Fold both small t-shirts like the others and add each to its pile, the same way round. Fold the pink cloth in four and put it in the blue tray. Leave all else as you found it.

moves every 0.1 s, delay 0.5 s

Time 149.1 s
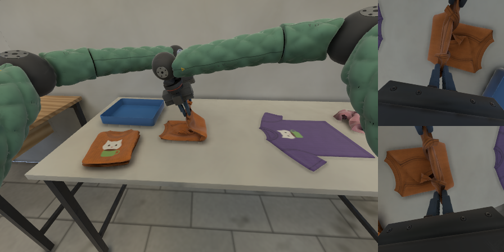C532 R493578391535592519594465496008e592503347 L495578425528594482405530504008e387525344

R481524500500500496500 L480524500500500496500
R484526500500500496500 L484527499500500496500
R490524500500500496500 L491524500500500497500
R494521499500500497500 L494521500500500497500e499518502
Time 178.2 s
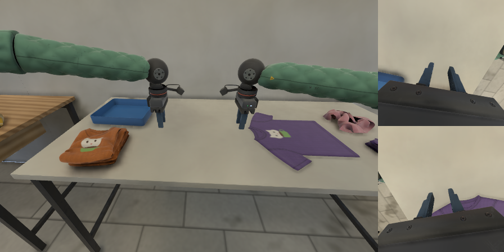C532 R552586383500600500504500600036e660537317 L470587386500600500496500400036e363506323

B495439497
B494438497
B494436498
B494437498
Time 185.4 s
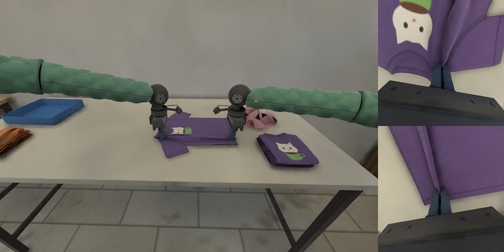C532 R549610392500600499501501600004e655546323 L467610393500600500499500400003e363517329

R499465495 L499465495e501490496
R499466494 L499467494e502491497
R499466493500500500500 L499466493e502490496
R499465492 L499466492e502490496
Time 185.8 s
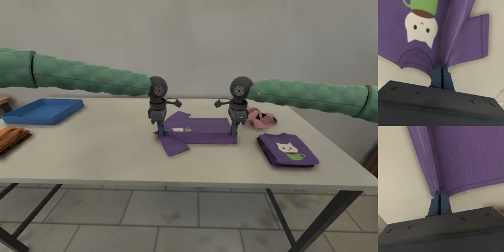C532 R549600391500600500501500600004e656542322 L466599392500600500499500400003e362511326

R499466490 L499467490e500491495
R499466488 L500466488e501490495
R499467486 L499467486e500490494
R499468486 L499468485e500491494
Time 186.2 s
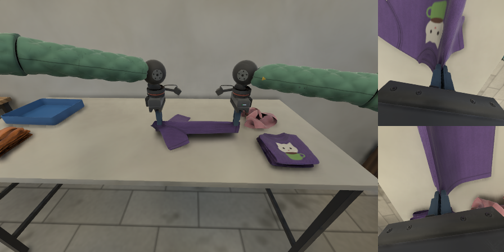C532 R549587389500600500501500600004e656537321 L466587390500600500499500400003e362507323

R499469485 L499470484e500492494
R499469483 L499469483e499491493
R499470482 L498470482e499491493
R499471480 L499471481e499491493
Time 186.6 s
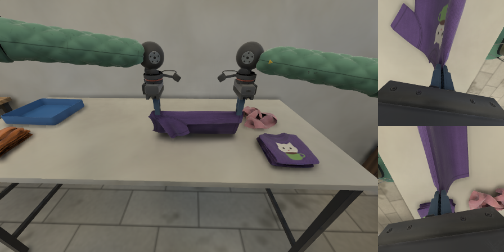C532 R549571385500600500501500600004e656530318 L467570386500600501499501400003e360499317

R499472479 L499473479e499492493
R499472477 L499473477e498492492
R499475476 L499475476e497493491
R499476474 L499476474e497493491
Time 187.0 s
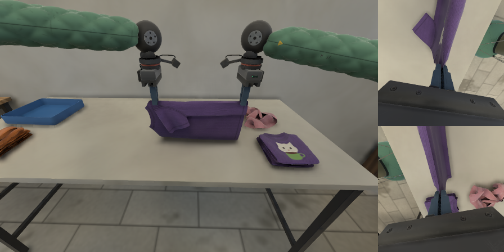C532 R549557378500600500501500600004e657525316 L466557379500600501499501400003e358493312

R499478473 L498478473e496494491
R499478473 L499479473e496494491
R499481473 L499481472e497494491
R499483475 L499483474e497495492
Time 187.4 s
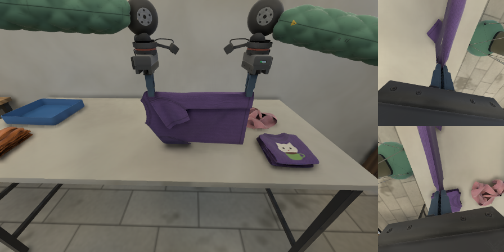C532 R549546369500600500501500600004e658520312 L466546370500600501499501400003e356489306

R499486478 L498487479e498497494
R499490483 L499491484
R499493488 L499493489
R499496494 L499496494
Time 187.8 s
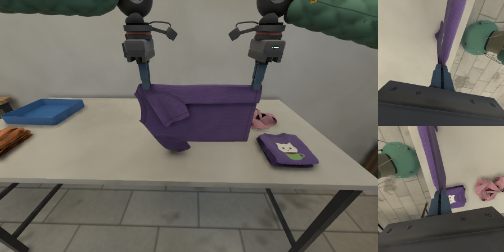C532 R549537358500600500501500600004e660516309 L466537359500600501499501400003e354485300

L499498497
hold
hold
hold
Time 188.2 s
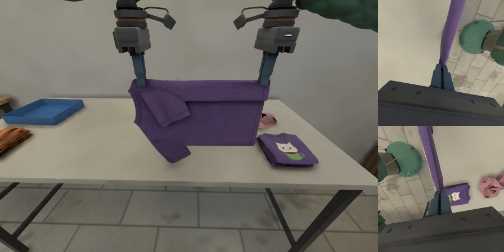C532 R549532350500600500501500600004e661515307 L466532351500600500499500400003e352483297

hold
hold
R500498498 L500499498
hold
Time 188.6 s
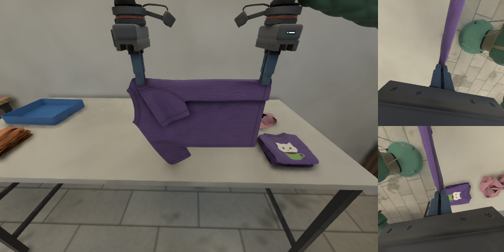C532 R549531349500600500501500600004e661514306 L466531350500600500499500400003e352483296

hold
hold
R499499499
hold
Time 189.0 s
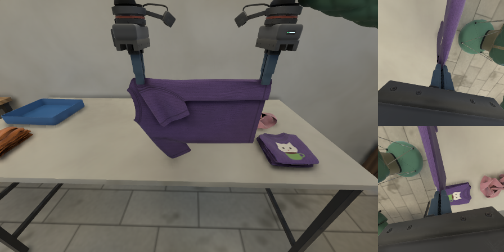C532 R549531349500600500501500600004e661514306 L466531350500600500499500400003e352483297

hold
hold
hold
hold
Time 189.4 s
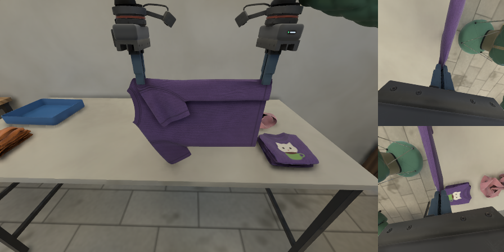C532 R549531349500600500501500600004e661514306 L466531350500600500499500400003e352483297

hold
hold
hold
hold
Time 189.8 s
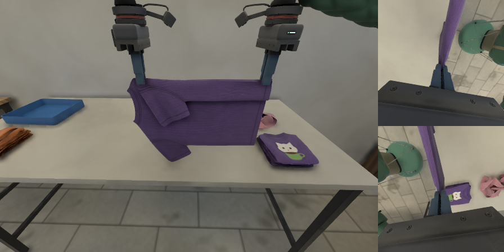C532 R549531349500600500501500600004e661514306 L466531350500600500499500400003e352483297

hold
hold
R499501502 L499501502499500500500
R499505505499500500500 L499505505
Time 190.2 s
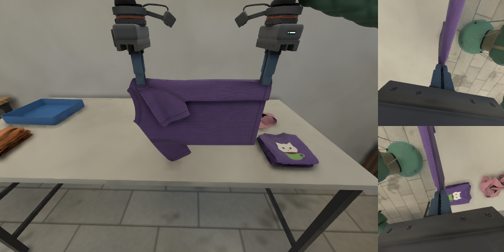C532 R549531349500600500501500600004e661514306 L466531350500600500499500400003e352483297

R500509509498500500500 L499509509498500500500
R500511513498500500500 L499512513498500500500
R499514517497500500500e495506510 L499515518497499500500e507508516
R499517519496500500500 L499516520497499500500e508508517
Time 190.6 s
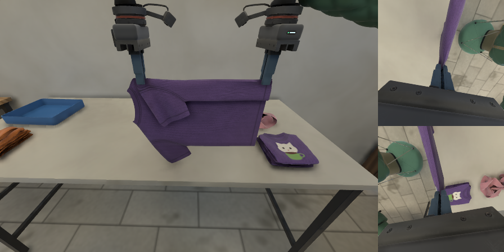C532 R549531349500600500501500600004e661515307 L466531350500600500499500400003e352483297

R499516521497500500500 L499517521497500500500e509511519
R499516523497500500500 L499517522496500500500e510512520
R499515522497500499500 L499516522496500500500e511512520
R500515522496501500500 L499515523497500500500e511512520
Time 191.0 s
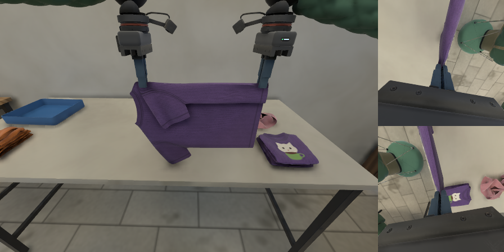C532 R549536354500600497501503600004e660517309 L466536355500600497499497400003e354486301

R500515522496500500500 L499514522497500500500e511512520
R500515523496500500500 L500514522496500500500e512513521
R499515523497500500500 L500516522496500500500e513513521
R499516523497500500500 L499517523496500500500e514514521
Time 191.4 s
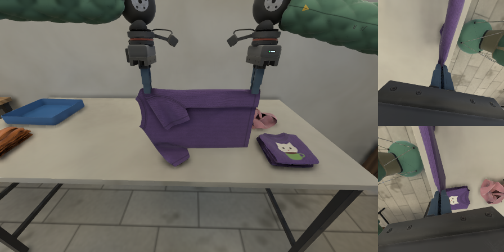C532 R549543363499600492501508600004e658520312 L466543364500600491499491400003e356489306

R499516522496500500500 L499516523496500500500e514515521
R499516521496500500500 L499516521496500500500e514515520
R500515521496500500500 L499517521496500500500e514515520
R500516521496500499500 L500517521496500500500e516516521
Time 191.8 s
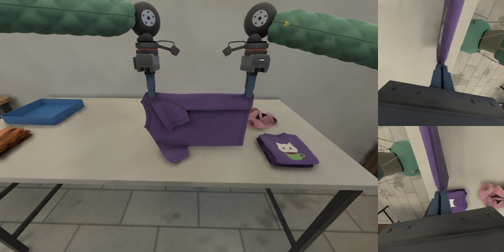C532 R550551373500599485501515599003e655523317 L467550374500599486499486401003e360493313

R499517520496500499500 L499517521496500500500e516517521
R499518520496500500500 L499517521496500500500e517517521
R499517521496500500500 L499518521496500500500e518517521
R500517521496500500500 L499517520496500500500e518518520
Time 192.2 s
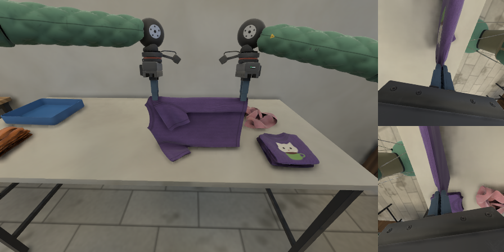C532 R550559385499598478501522598003e650527324 L467559385500598478499478402003e366499322

R500518520495500500500e482500515 L499517520496500500500e519519520
R499517519496500500500e480496515 L499518520496500500500e519520520
R499516520497500500500e480503516 L499518520496500500500e520520520
R500518520496500500500 L499519520496500500500e522521520
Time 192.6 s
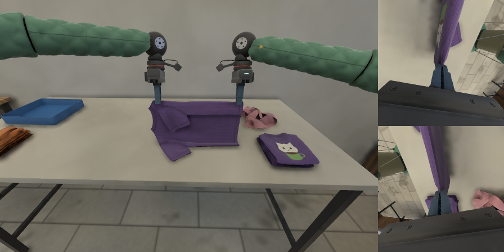C532 R550568394499596472501528596003e645531329 L467568395500596472499472404003e372504329

R500519521496500500500 L500519520496500500500
R500518520496500499500 L500519519496500500500
R499518519496500499500 L499518520496500500500
R499518519497500500500e476513519 L499518519496500500500
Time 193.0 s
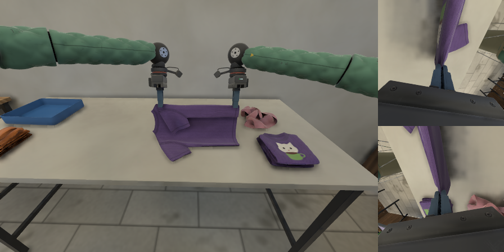C532 R550576403499594465501535594003e639530333 L467576404500594465499465406003e378511335

R499519519497500500500e474501516 L499518519497500500500
R500519519497500500500e472501517 L500519519497500500500
R499518519497500500500e472511518 L499520519496500501500
R499519520496500500500e470517519 L499519519496500500500
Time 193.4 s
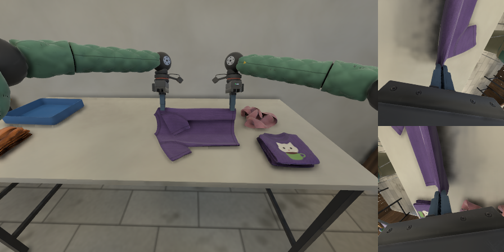C532 R550585413500591459501541591003e632535339 L467585414500591459499459409003e385518341

R500520519496500499500 L499520519497500500500
R499518518497500500500 L499519518497500500500
R499516515498500500500 L499517515e532525515
R500513512498500500500 L500514512498500500500e532521512
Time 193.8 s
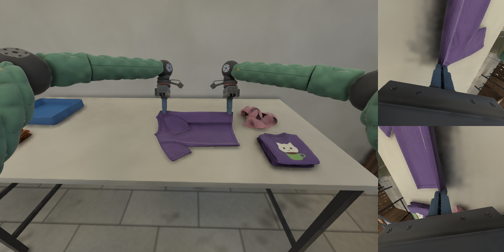C532 R550593421499589455501545589003e626535343 L467593422500589455499455411003e391524345

R500509509 L500509509e527521510
R500506506499500499500 L499506506499500500500e523521509
R499502502
R499499500500499500500 L499500499
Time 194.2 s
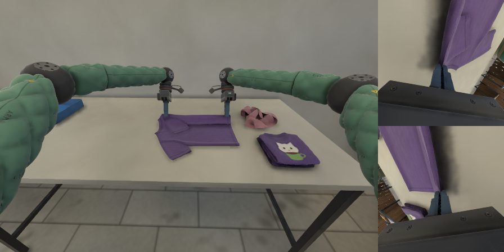C533 R550603430499586449501551586003e615541350 L467603431500586449499449414003e403534351

R499498499
hold
hold
R499497500500500500513 L499498500500500500512
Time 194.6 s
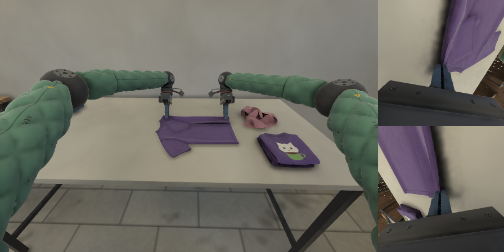C533 R550607434499585447501553585003e611544352 L467607435500585447499447415003e407537353

R499496501500500500525 L499497501500500500525
R500495501 L499495501
R500495502500500500509 L499495502500501500516
R499495503 L499495503
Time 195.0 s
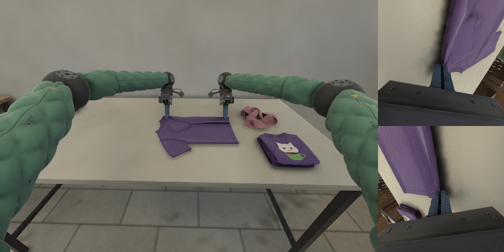C532 R550608435499585447500553585003e611544352 L467608436500585447499447415003e407538353

R499494503 L499495503
R500491504e481503508 L499492504
R500488505e478496508 L499488505
R499486503502500499500e482493506 L499486502502500500500
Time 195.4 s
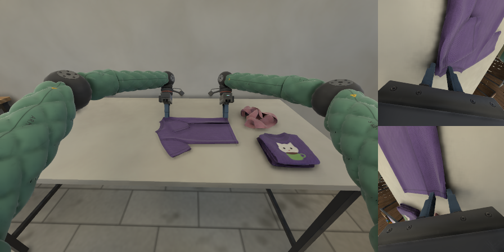C533 R550607436499585447500553585036e610544352 L467607436500585447499447415036e408538353

R498484500504500499500e489493503 L499485500504500500500
R499479498506500500500e496491500 L499480498506500500500
R500477497508500500500e501490498 L500477496508500500500
R500482491511500500500 L502482488511499500500
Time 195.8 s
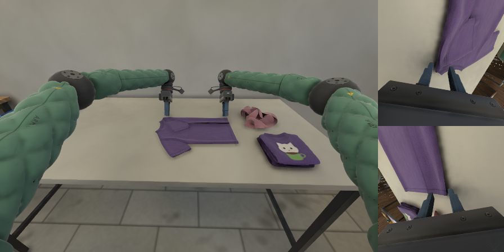C533 R550604438499585447500553585036e607541353 L467603439499585447499447415036e412537354

R500492483512500500500 L503492477512500500500e474486490
R499496477511501500500 L505497468511500500500e471487488
R499497473509501500500 L507497463509500499500e474488488
R499498472507500500500 L508498461507500499500e477490488
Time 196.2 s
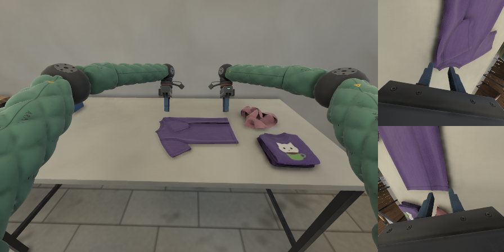C533 R550597438500588453501547588036e608536351 L467597439499588453499453412036e409533352

R499499471506500500500 L507498460506500500500e479493489
R499498471506500500500 L508499459506500500500e481494490
R500498471506500500500 L508499460506500499500e483494490
R500498472506500500500e518508490 L507498460505500499500e486494490
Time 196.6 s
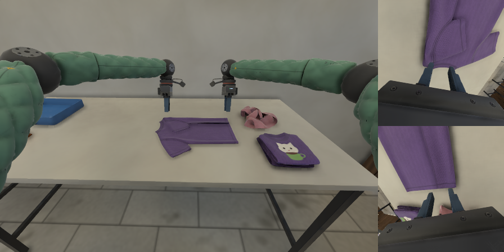C532 R550594430500595470501530595036e624528343 L470594427499595470499470405036e392520344

R499498472506500500500 L507498460505500500500e488494491
R499499472506500500500 L508498461506500500500e489493491
R500499471506500500500 L507499461506500499500e490494492
R499502471505500500500 L507503461505500499500e492497494
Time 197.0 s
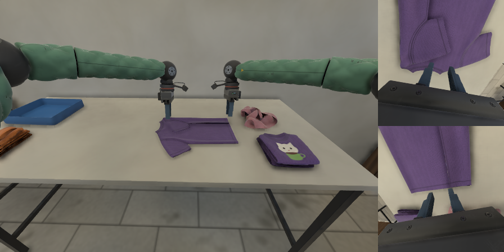C532 R550594417500598479501521598036e635526335 L474594410499598480499480402036e381514338

R499506472505500500500 L507507461505500500500e494498496
R499511474504500500500 L507511463504500500500e496500498
R499514474504500500500 L507515464504500500500e497501499
R499514478504500500500 L505515469504500500500e500503501
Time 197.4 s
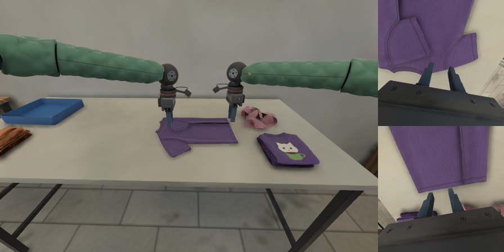C532 R550594405500599489501511599036e645526328 L477594393500599489499489401036e374508332

R499512482503500500500 L504512474503500500500e501503502
R500509486502500500500 L503508481
R499506490 L502506487501500499500
R499503495 L501503493
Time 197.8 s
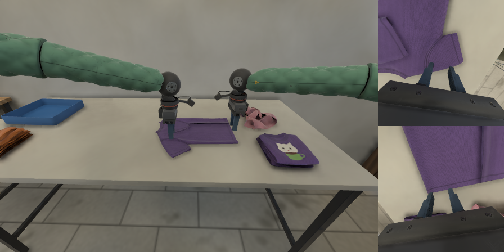C532 R550599394500600496501504600036e652528322 L481599377500600496499496400036e371506329

L499500497
hold
hold
R500500499 L499501499
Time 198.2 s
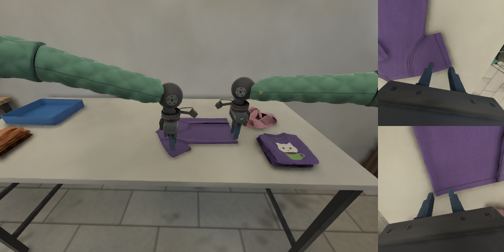C532 R550604388500600500501500600036e655530320 L482604369500600500499500400036e370506329

R499503499 L499504500
R499506500 L499506500
R499508500501500500497 L499508500
R499509500 L498509500
R499508500500500500500 L498509500e505506506
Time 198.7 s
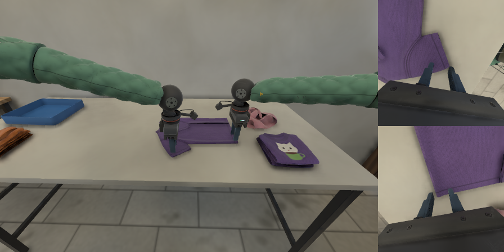C532 R550604388500600499501501600036e655530320 L482604368500600500499500400036e370506329

R499506500 L499507500e505505505
R499504499 L499504500
R500501499500500500497
hold
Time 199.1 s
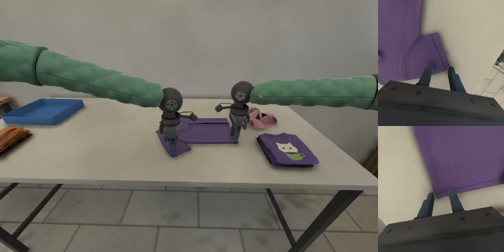C532 R550608388500600500501500600036e655532320 L482608368500600500499500400036e370509330

R499500499
hold
hold
R499500499 L500500499
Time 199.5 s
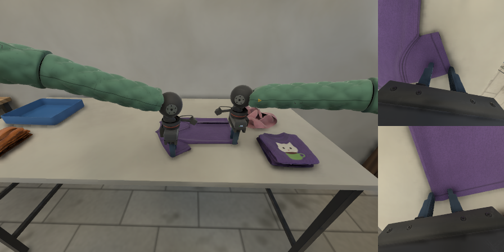C532 R550611389500600500501500600033e655533321 L482611369500600500499500400036e371509330

R499501499500500500497 L499500500500500500494
R499501500 L499500501
R499500501500500500492 L499500502500500500490
R499500502 L500500502
R500501502500500500496 L500500502501500500494
R500501502 L499500502
R500500501500500500496 L499500502500500500494
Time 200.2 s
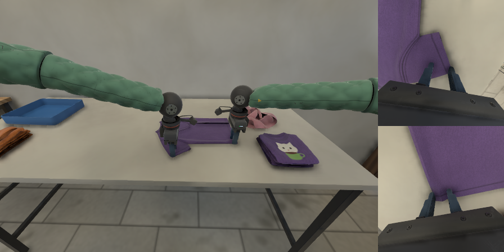C532 R550611389500600500501500600027e655533321 L482611369500600500499500400030e371509331

R499501502 L499500502
R499501502499500499496 L499500502500500500496
R499500502 L499500502
R499501502500500500497 L500500502500500500497
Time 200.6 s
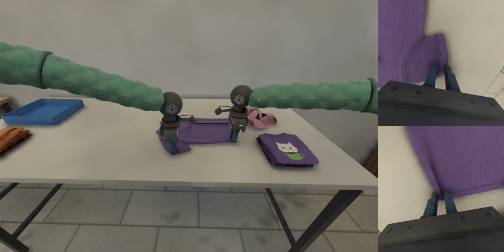C532 R550611390500600500501500600018e655533321 L482611370500600500499500400020e371509331

R500501502 L500500502
R500501501500500500503 L500500502
hold
R499501500
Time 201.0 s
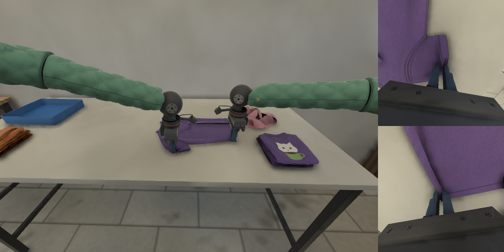C532 R550611391500600500501500600010e654533322 L482611372500600500499500400011e371510331

R499501500500500500495 L499500499500500500495
hold
hold
hold
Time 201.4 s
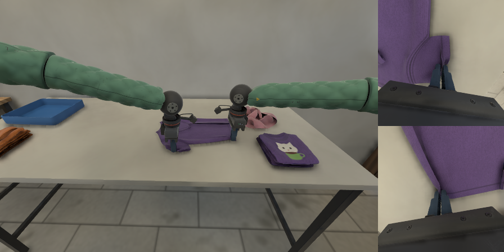C532 R550611392500600500501500600005e654533322 L482611373500600500499500400006e372510332

hold
hold
hold
hold
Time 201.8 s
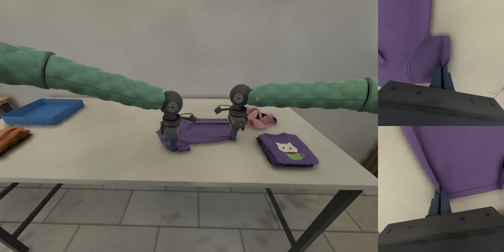C532 R550611392500600500501500600003e653533322 L482611373500600500499500400004e372510332

R499499499499500500500 L499497499499500500500
R499498499497500500500 L499492500497500500500
R499496499495500500500 L500487502495500500500
R499493500494500500500 L500483504494500500500
R500492501493500500500 L499480509493500500500e507501505
R499491501492500500500 L499479513493500500500e509501506
R499491502492500500500 L500480516492500500500e511505509
R499492503493500500500 L500484518492500500500e512509511
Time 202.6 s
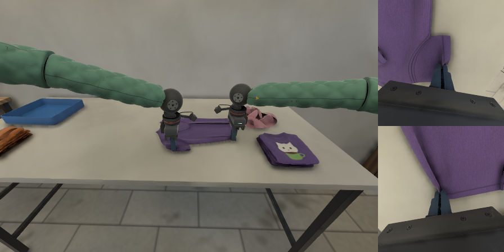C532 R550610392500600496501504600003e653533323 L482608373500600495499495400004e371510331

R499492503493500500500 L499485521493500500500e513509511
R499493503493500500500 L499487522494500500500e515509512
R499493503493500500500 L500488523494500500500e517509513
R500494503493500500500 L500491523494500500500e518511514
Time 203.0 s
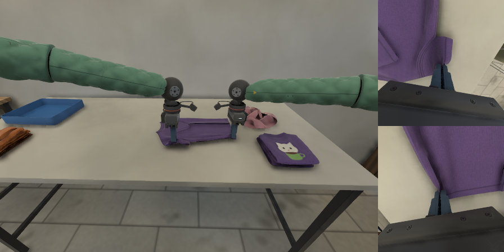C532 R550608393499599486501514599003e651533325 L482601378500599486499486401004e373509332

R500495504493500500500 L499494523494500500500e519514515
R499496504493500500500 L499495523493500500500e521515516
R499497503494500499500 L499497524493500500500e523515516
R499497503494500499500 L500499524494500500500
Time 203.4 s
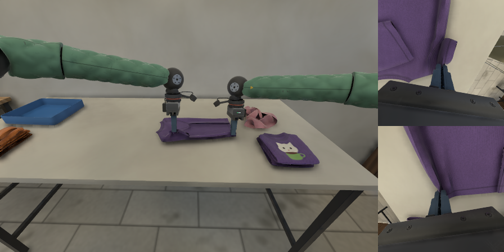C532 R550605395499596474501526596003e647532328 L482594389500596474499474404004e379511336

R499498503493500500500 L499501523494500500500
R499498504493500500500 L500503523493500500500
R499499504492500500500 L499507523493500501500e530521517
R499500503492500500500 L499509521493500501500e531523517
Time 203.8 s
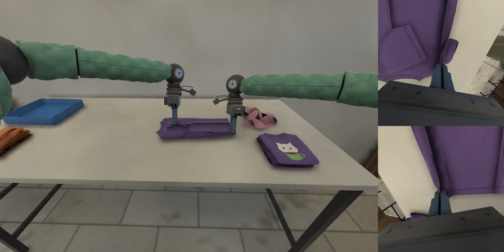C532 R550604397499593464501536593003e643533331 L482593400500593463499463407003e386515341

R500502502492500500500 L500512518492500500500e531527517
R499503502492500500500 L499515516491500500500
R499503501492500500500e484509513 L499515511492500500500
R499503500493500500500 L499514506494500500500
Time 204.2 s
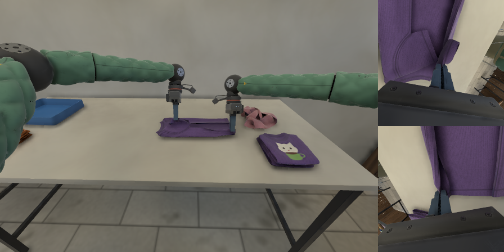C532 R550604399499589454501546589003e639534335 L482595411499589454499454411003e395521346

R499502499495500500500 L499511502496500500500
R499501499496500500500 L499508500497500500500
L499503499498500500500
R500499499
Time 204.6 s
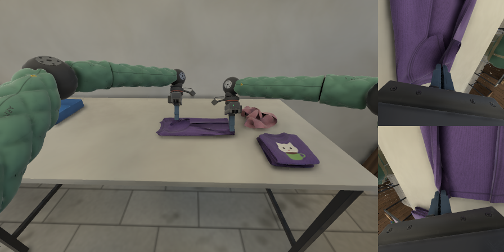C532 R550606400499582443501557582003e635537338 L482601418499582443499443418003e404531351

hold
hold
L499499499
R499498499500500499513 L499499499500500500512
